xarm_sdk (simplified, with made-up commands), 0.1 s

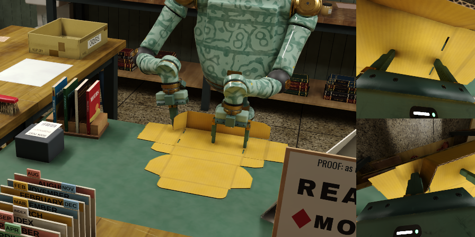R 415 -168 29, 15 21 -97, -1 98 21, 0. L 469 49 15, 1 0 -100, -2 100 0, 103. Base. Camera 2109 259 839, -88 -22 -41, -26 96 5
right.set_servo_cartesian([415.3, -167.8, 29.1, 167.7, 8.3, 178.5])
right.set_gripper_position(0)
left.set_servo_cartesian([468.5, 48.8, 14.8, 179.9, 0.7, -178.8])
left.set_gripper_position(795)
base.move(0.0, 0.0, 0.0)

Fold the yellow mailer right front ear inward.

right.set_servo_cartesian([430.4, -134.5, 31.0, 171.4, 2.2, 179.9])
left.set_servo_cartesian([466.8, 50.1, -0.3, 179.9, 0.4, -179.3])
left.set_gripper_position(797)
